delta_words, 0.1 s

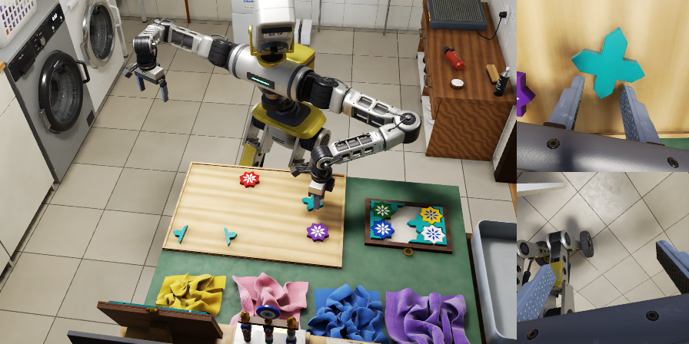R -436 1219 1594, 0 100 0, -81 0 58, 110. L 161 1376 1175, 0 100 0, 39 0 92, 40. Base. Camera 1413, -2 72 69, 100 3 0

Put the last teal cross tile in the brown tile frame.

R right 0 L down 9 tipaway 0 B500500500
